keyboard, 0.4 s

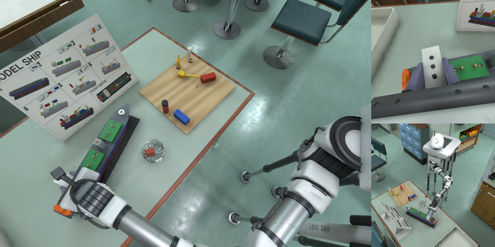R -352 625 78, -71 65 27, 36 0 93, 38. Base. Camera 1625, 3 91 42, 100 -3 0

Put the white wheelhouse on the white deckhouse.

> f9 x11
